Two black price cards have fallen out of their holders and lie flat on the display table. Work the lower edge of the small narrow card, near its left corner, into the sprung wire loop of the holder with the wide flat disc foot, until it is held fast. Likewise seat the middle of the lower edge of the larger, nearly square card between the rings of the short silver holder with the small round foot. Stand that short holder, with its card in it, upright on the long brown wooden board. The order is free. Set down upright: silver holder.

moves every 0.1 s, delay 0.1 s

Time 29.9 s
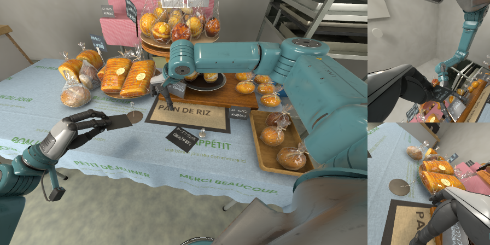C549 R478590355500600500431500572096t515488623i521606624m504606625e569540333 L446572312561540569462590482000t515460625i520449626m504447625e404589211

L503488521489508513500
L503488521489508513500
L503489521489508513500
L504489522489507513500
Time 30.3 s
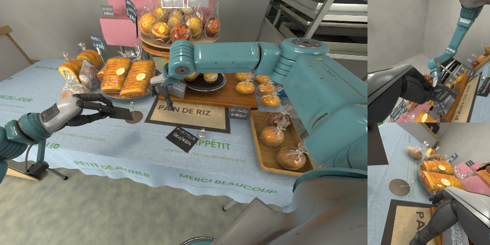C549 R478590356500600500431500572096t515488623i521606624m504606625e569540333 L447568321559561553443578474000t515460625i520449626m504447625e399573225

L505491522489502514500
L506494522490496515500
L506497522491492515500
L506498522492490514500e503467516
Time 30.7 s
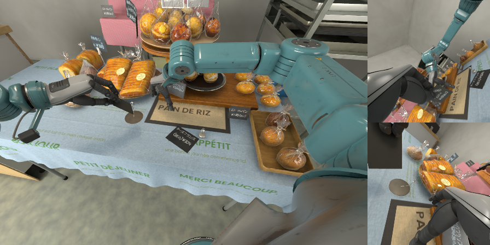C549 R478590356500600500431500572096t515488623i521606624m504606625e569540333 L449566330545579542429560463000t515460625i520449626m504447625e400558236

L506498522493490514500e506466517
L506498522493490514500
L507499522493490515500
L507499523493490515500
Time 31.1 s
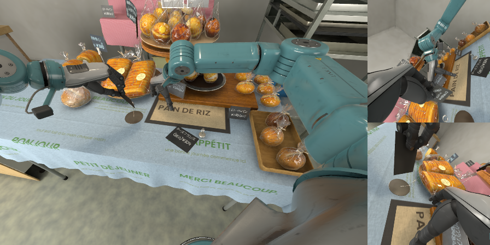C549 R478590356500600500431500572096t515488623i521606624m504606625e569540333 L450566339522590537425539447000t515460625i520449626m504447625e405544244

L506499523492490514500
L506499522492490514500
L506501521493490514500
L506504519495488514500
